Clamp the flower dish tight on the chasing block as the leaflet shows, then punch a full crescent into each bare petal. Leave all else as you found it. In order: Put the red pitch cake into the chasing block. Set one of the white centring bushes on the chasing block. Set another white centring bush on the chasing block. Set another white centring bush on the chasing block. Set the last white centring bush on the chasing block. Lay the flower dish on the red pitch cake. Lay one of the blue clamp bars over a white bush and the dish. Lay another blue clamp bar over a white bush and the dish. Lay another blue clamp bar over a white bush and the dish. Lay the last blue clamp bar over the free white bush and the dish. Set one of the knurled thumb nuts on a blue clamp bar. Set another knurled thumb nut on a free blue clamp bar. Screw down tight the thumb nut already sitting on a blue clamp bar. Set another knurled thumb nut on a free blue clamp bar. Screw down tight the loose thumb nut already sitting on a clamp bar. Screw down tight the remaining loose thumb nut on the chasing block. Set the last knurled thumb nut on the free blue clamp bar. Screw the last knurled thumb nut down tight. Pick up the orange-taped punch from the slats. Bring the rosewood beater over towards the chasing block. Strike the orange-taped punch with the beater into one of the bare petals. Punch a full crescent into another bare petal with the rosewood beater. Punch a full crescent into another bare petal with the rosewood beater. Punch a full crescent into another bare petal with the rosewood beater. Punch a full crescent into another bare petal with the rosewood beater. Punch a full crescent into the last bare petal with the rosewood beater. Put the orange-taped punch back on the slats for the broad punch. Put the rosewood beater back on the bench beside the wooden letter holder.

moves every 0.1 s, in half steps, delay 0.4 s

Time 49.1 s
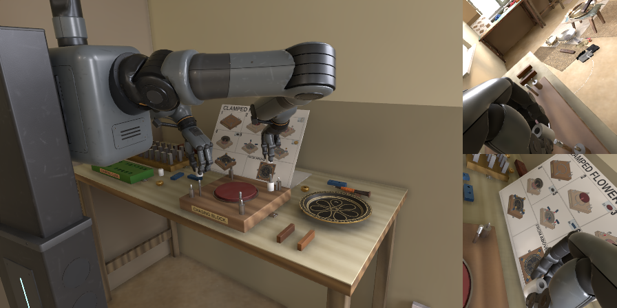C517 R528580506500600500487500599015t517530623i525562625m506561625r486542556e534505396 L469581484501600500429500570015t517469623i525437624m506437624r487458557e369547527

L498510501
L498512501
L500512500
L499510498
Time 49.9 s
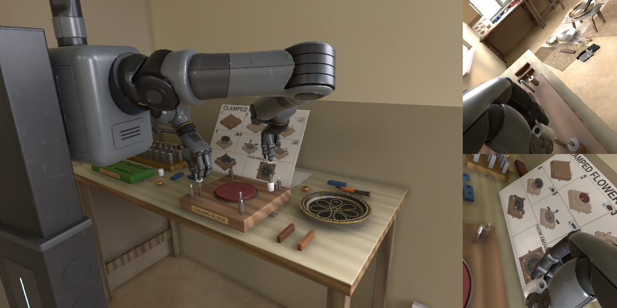C517 R528580506500600500487500599015t517530623i525563625m506561625r486542556e534505396 L469586484502600500429501570015t517469623i525437624m506437624r487458557e366548526

hold
L500502500
L500514500
L500528500
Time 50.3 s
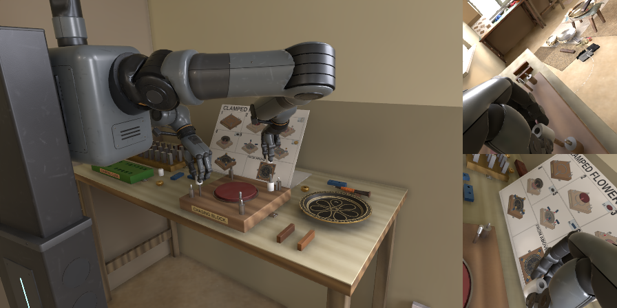C517 R528580506500600500487500599015t517530623i525563625m506561625r486542556e534505396 L469588484502600500429502570015t517469623i525437624m506438624r487458557e366549525

L500534500499500498500
L500536500
L498534501
L500530500t501492498i500503499m500505498r500499499
L500518500t500497500i500501500m500502500r500499500
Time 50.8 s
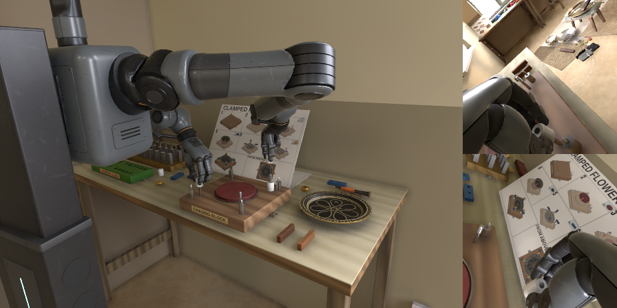C517 R528580506500600500487500599015t517530623i525563625m506561625r486542556e534505396 L469591484502600500429501570015t517469623i525437624m506438624r487458557e366550524

Lt500501500i500499500m500499500r500501500
Lt500501500i500499500m500499500r500501501
Lt500502500i500498500m500498500
Lt500502500i500498500m500498500
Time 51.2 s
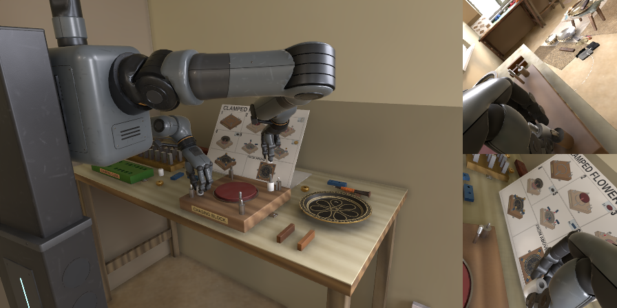C517 R528580506500600500487500599015t517530623i525563625m506561625r486542556e534505396 L469598484503600500429502570015t517469623i525437624m506438624r486458557e365552523

Lt500506500i501494500m500493500r500500501
Lt500507500m500493500r500501505
Li500495500r500501505
Lr500501506
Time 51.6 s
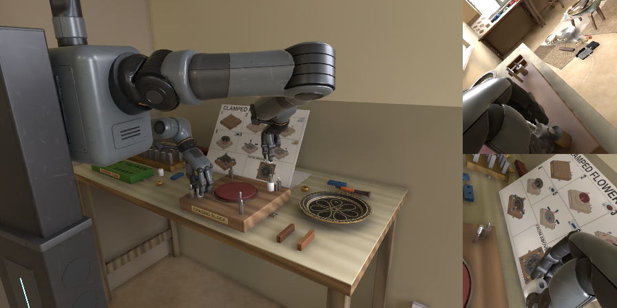C517 R528580506500600500487500599015t517530623i525563625m506561625r486542556e534505396 L469599484503600500429502570019t517471623i525435624m506436625r487458557e365553522

Lr500501505
hold
Lr500500502
hold
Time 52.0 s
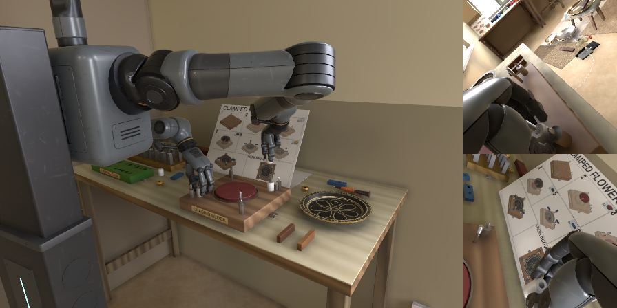C517 R528580506500600500487500599015t517530623i525563625m506561625r486542556e534505396 L469599484503600500429502570032t517477623i526429624m506429625r487459561e365553522

hold
L500476500
L500448500
L500424500
L500416500
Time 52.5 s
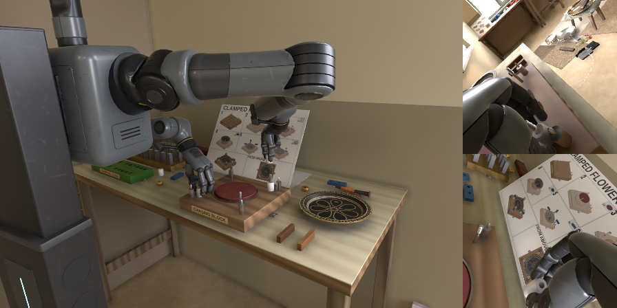C517 R528580506500600500487500599015t517530623i525563625m506561625r486542556e534505396 L469599484503600500429502570033t517478623i526428624m506428625r487460566e365553522

L499426498
L499446498
L500472500
L500490500
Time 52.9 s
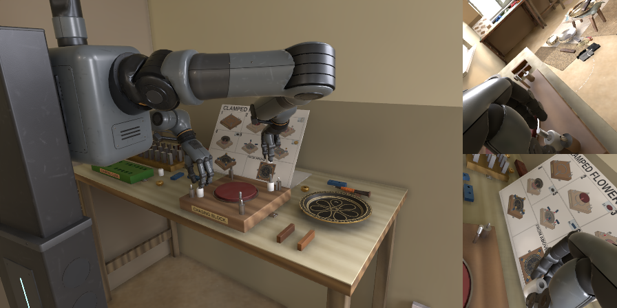C517 R528580506500600500487500599015t517530623i525563625m506561625r486542556e534505396 L469589484503600500429502570033t517478623i526428624m506428625r487460566e366550525

hold
hold
B500500499
B498500492
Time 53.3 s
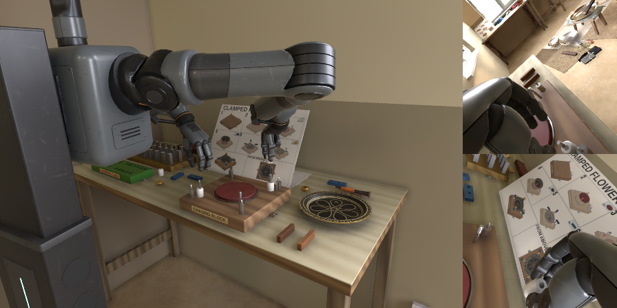C517 R528580506500600500487500599015t517530623i525563625m506561625r486542556e534505396 L469577484503600500429502570033t517478623i526428624m506428625r487460566e367546528

B496500480
B493500463
R502498495 B490500449
Rt500511497r500501500 B487501439
L501498496 B486501432
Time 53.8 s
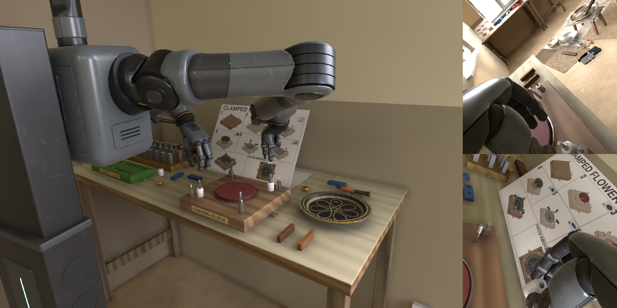C517 R528580505500600500487500599015t517530623i525563625m506561625r486542556e534505395 L469577484503600500429502570033t517478623i526428624m506428625r487460566e368546528

R499500496 B485501427
B485501426
L500500500 B485501428
B486501432
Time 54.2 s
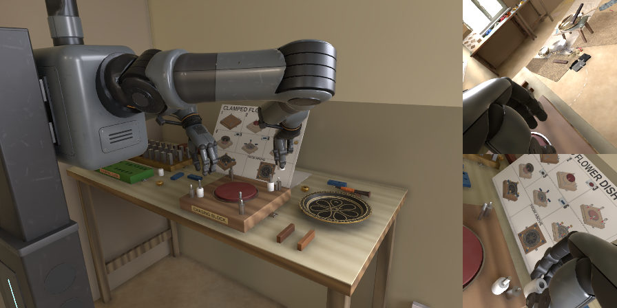C517 R537580484500600500501500600015t516530623i525562625m506561625r486542556e527505374 L475577471503600499439502579033t517478623i526428624m506428625r487460566e380546528

B487501440
R499498503 B490501451
L499500503 B492501464
R500500506 L499500504 B495500478
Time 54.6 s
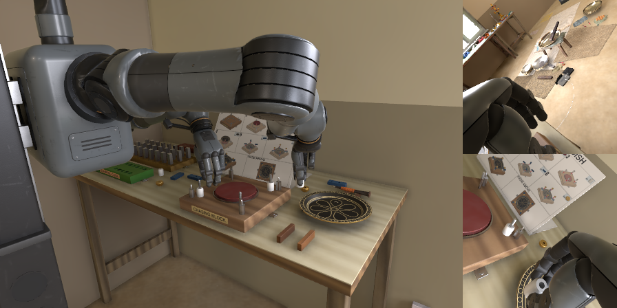C517 R543580448500600501523500597015t516530623i525562625m506561625r486543556e510505343 L480577449503600499458502591033t517478623i526428624m506428625r487460566e401546525

B498500492
R499500504 L499500504
R501500504
hold
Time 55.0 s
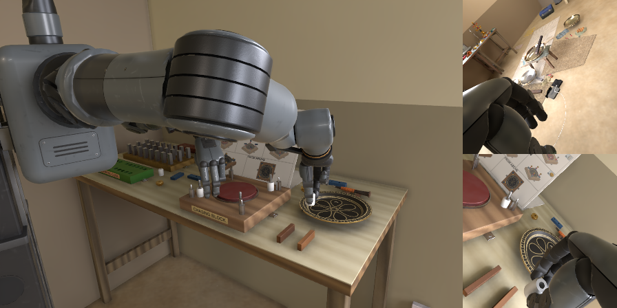C517 R543580422500600501538499593015t516530623i525562625m506561625r486543556e494505324 L481577433502600499473502596033t517478623i526428624m506428625r487460566e415546521

hold
R496500501500498500500 L497500503t500501500i500499500m500499500
R481500517500482500500 L487504528t500503500i500497500m500497500
R463500534500464500500 L474510558500498500500
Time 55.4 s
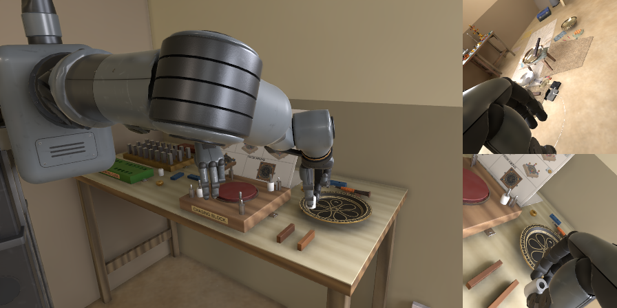C517 R543580420500600500539500592015t516530623i525562625m506561625r486543556e493505322 L481577432502600498474502597033t517478623i526428624m506428625r487460566e416546521

R449498548500452500500t502512497i500493497 L461514582
R440498553500446500500 L455514594500498500500
R437498556500442500500 L452514599501498502500
R437500556500442500500 L452516599501498502500
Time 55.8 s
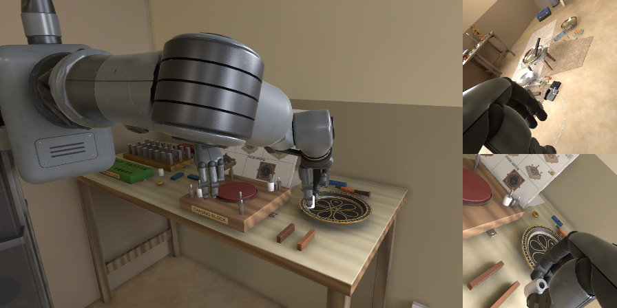C517 R541580421500600501534499594015t516530623i525562625m506561625r486543556e493506323 L480577434502600498474502596035t517479623i526427624m506427625r487460566e413545522

R440500553500442500500 L454516599501498502500
R440500553500442500500 L454518599503498501500
R439498555500442500500 L452518599503498501500
R439500555500442500500 L452516599501498502500
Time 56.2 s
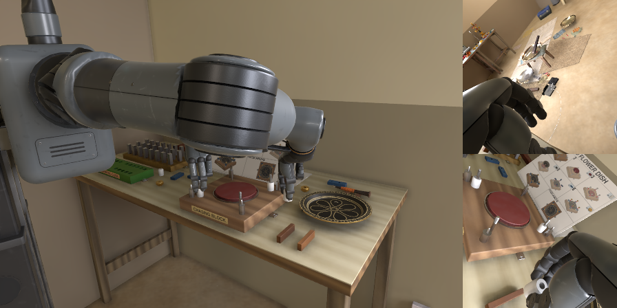C517 R529580432500600500495500600015t516530623i525562624m506560625r486543556e498511328 L470581453502600498472502596039t516481623i526425624m506425625r487460566e394541531

R439500555500442500500e528524569 L455516601501496502500
R440500553500444500500 L455516601
R450498545500454500500 L454516599501498502500
R461500535500464500500 L454516599501498502500
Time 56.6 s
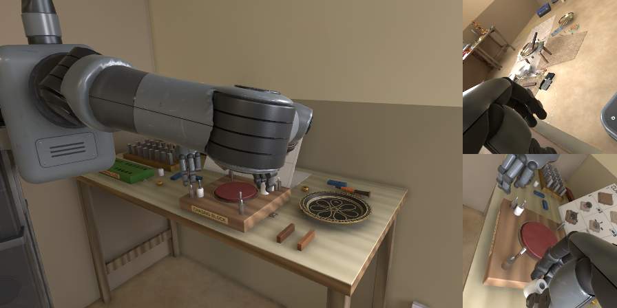C517 R516580444500600501453500588015t516530623i525562624m506560625r486543556e504519339 L460584475502600499471502596039t517481623i526425624m506425625r487460566e374531536

R479500518500480500500 L454516599
R493500505 L452516599503498501500
L453516597
L453516597501498502500
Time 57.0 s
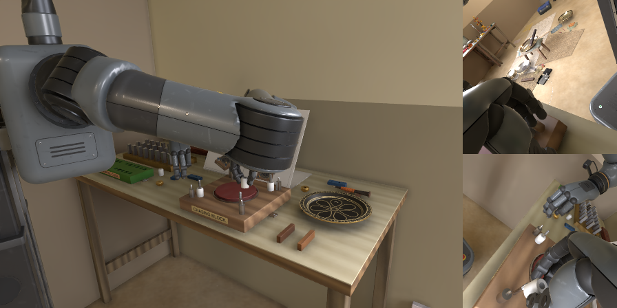C517 R504580455501600501422500563015t516530623i525562624m506560625r486543556e509524355 L450588496502600499469501595039t517481623i526425624m506425625r487460566e360519536

L454516599501496502500e490480497
L453516601e496486499
L452516599501498502500
L453516597501498502500
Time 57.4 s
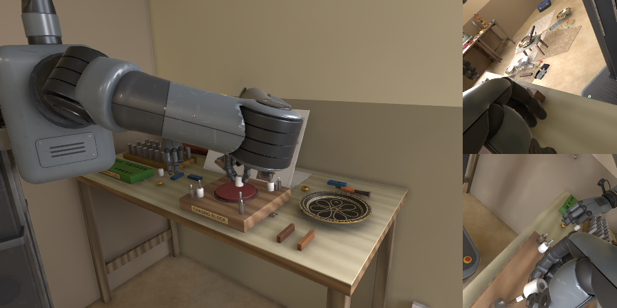C517 R501580457500600501417500555015t516530623i525562624m506560625r486543556e510525359 L440591518501600500467501594039t517481623i526425624m506425625r487460566e353510534

L454516599503498501500
L456516594503498501500
L463514581501498502500
L472510561501498502500
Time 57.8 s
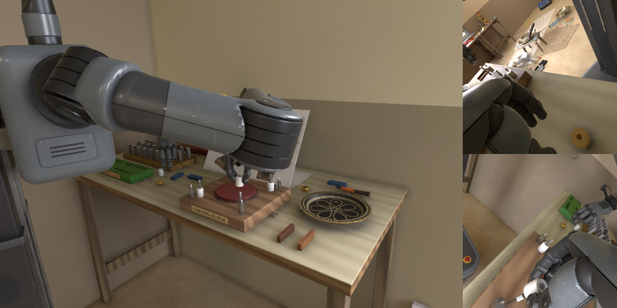C517 R501580457500600501417500556015t516530623i525562624m506560625r486543556e510525359 L430595539501600500465501594039t517481623i526425624m506425625r487460566e352508533

L484504533
L495500510
hold
hold
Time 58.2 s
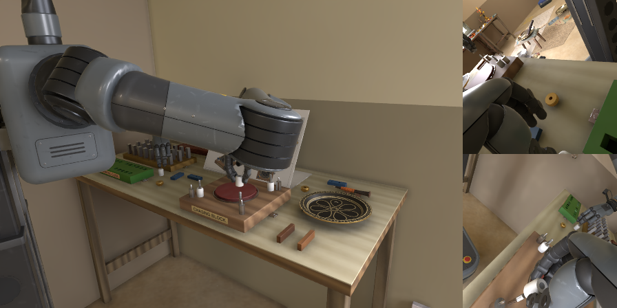C517 R501580457501600501417500556015t516530623i525562624m506560625r486543556e510525359 L420598559500600500464500593039t516481623i526425624m506425625r487460566e353513534

Lt500498500i500502500m500503500
R500504500502500499500 L500506500t500496500i500501500m500502500
R500508500 L502510499t501492499i500503500m500504499r500500498
R500510500502500499500 L502510499t500499500i500500501m500501500r500500501
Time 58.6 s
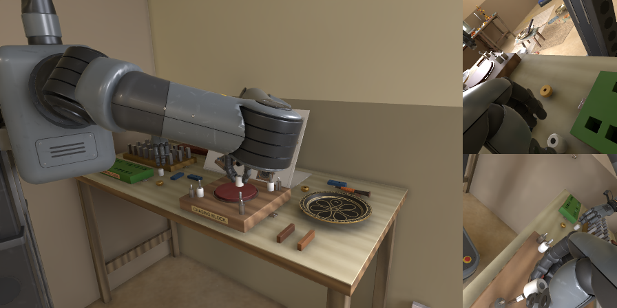C517 R501580457500600501417500556015t516530623i525562624m506560625r486543556e510525359 L418598564500600500463500593039t516481623i526425624m506425625r487460566e354515534

R500510500502500499500 L502510499t500496499i500503500m500503499r500500499
R500510500502500499500 L502512499t500503501i500501500m500499500r500500501
R500510500502500499500 L500512500
R500508500502500499500 L500512500
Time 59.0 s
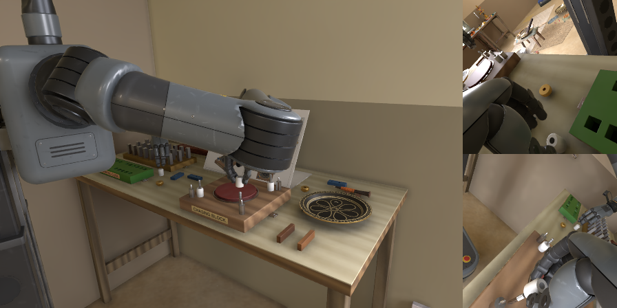C517 R501580457501600502417500556015t516530623i525562624m506560625r486543556e510526358 L418600564500600500463500593034t517477623i526427624m506428625r487460566e354515534

R500508500 L500512500t500501500
R500508500 L500510500
R500506500 L500510500
R500506500 L502512499
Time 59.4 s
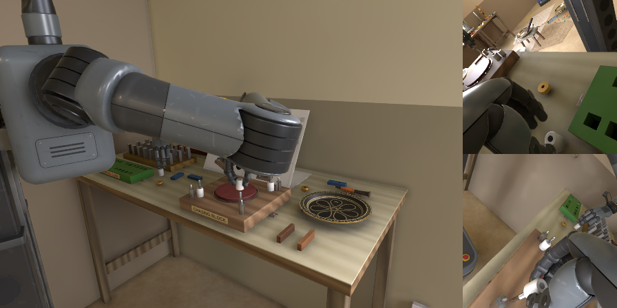C517 R501583457501600503417499556015t516530623i525562624m506560625r486543556e509527358 L419602564500600500463500593032t517478624i526428625m506428624r487460566e355517534

R499506498502500499500 L502512499
R499508498 L500510500
R500508500 L500510500
R498508501 L500512500
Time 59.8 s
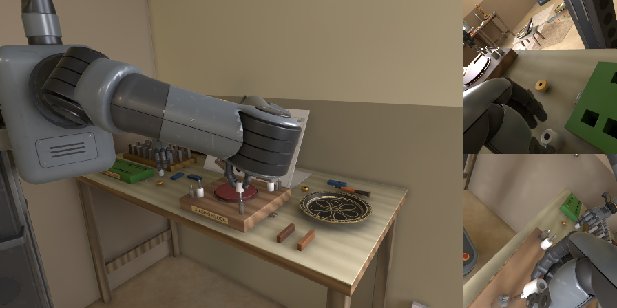C517 R501584457501600504417499556015t516530623i525562624m506560625r486543556e509528358 L419604564500600500463500593034t517478624i526428625m506428624r487460567e355519534

R500508500 L500512500
R500510500 L499510498
Rt503513497i500494499 L499506498
Le500494500
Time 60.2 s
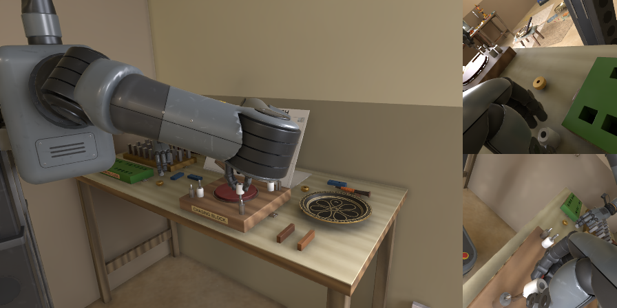C517 R501586457502600504417499556015t516530623i525562624m506560625r486543556e509528358 L419607564500600500463500593034t517478624i526428625m506428624r487460567e356521534

hold
hold
R500516500 L501500502t500498500i500502500m500501500
R500530500 L499500503499500498500t500492500i499508500m500507500
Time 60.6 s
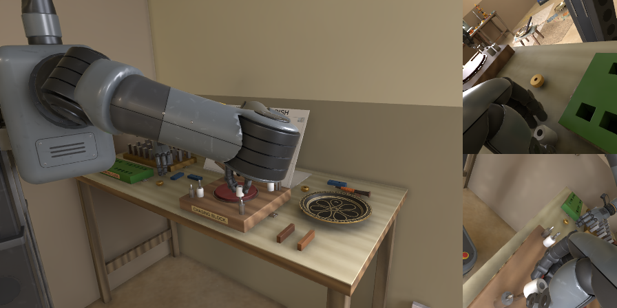C517 R501588457502600504417499556015t516530623i525562624m506560625r486543556e509529358 L419609564500600500463500593034t517478624i526428625m506428624r487460567e356522534

R499536498 Lt500488500i499512500m500511500
R499534498 Li499505500m500511500
R499534498498500501500t500512497m500494498 L500498500t500496500i500505500m500505500
R499532498t500509497i500495498m500496498 Li500503499m500499500
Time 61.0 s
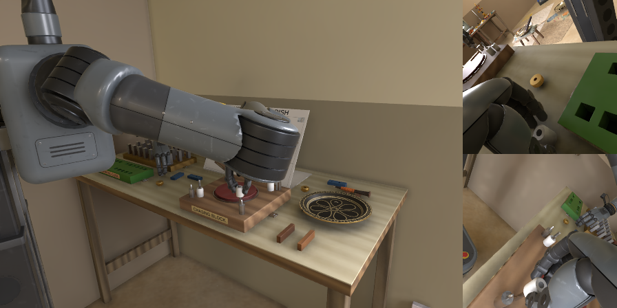C517 R501589457502600504417499556015t518530623i525563625m506560625r486543556e508530358 L419609564500600500463500593033t517478624i526429625m506428624r487460567e357522534

R500520500t500503499i500498499m500498499 Lt501493498i499506499m500501499r500500499
Rt501500500i500501500m500500499 Lt501490497i499506498m500503498r500500497
Rt501499500i500502500m500501500
Rt501498500i500502500m500502500 Lt501490497i499508498m500505499r500500497
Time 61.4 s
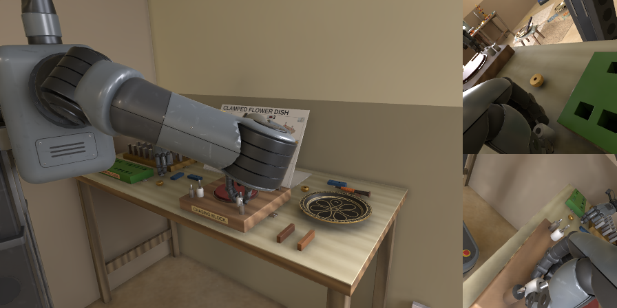C517 R501597457501600504417499556015t517530623i525563625m506560625r486543556e507533359 L419609564501600500463500593017t517470624i525436625m506438625r487460567e356522534

Rt500498500i500503500m500503500 Lr500500497
Rt500495500i501505500m500508500r500499502 Lm500504499r500500497
Rt500494500i501507500m500510500r500499505 Lr500500497
Rm500507500r500499505
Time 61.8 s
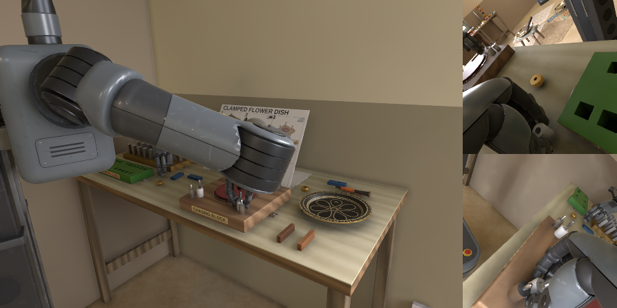C517 R501599457501600503417499556018t517529624i525564625m506562625r486543556e507534360 L419609564501600500463500593015t516469624i525437625m506437624r487460564e356522534

Rt500497500r500499505 Lt502490498r500499497
Rr500499505
Rr500499504
Rr500499503 Lr500499499
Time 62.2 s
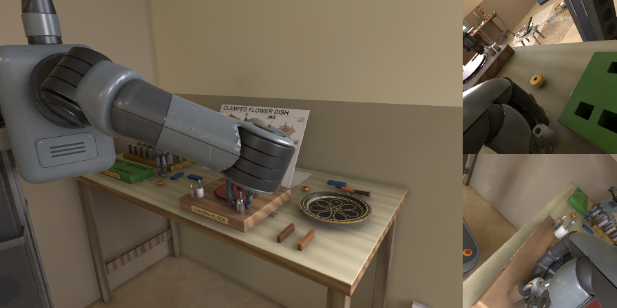C517 R501599457501600503417499556029t517524624i526569624m506569625r487542558e507534360 L419609564501600500463500593015t516470624i525438625m506438624r487460561e356522534

hold
hold
R499476498 L509472495
R499452498e508474493 L521444486
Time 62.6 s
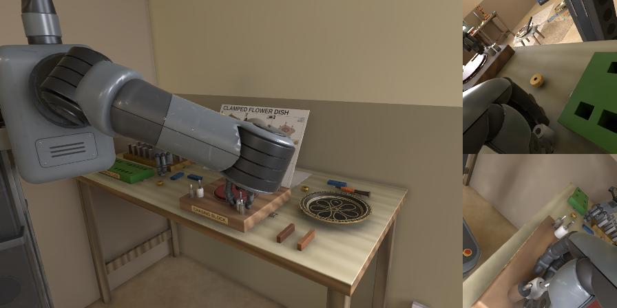C517 R501599457501600503417499556034t517521623i526572625m506572625r487541565e507534360 L419609564501600500463500593015t516470624i525438625m506438624r487459558e356522534

R499432498e512464492 L546442469500490500500
R499424498 L575456453500478500500
R500434500 L589466446500472500500
R501454502 L590470443500470500500
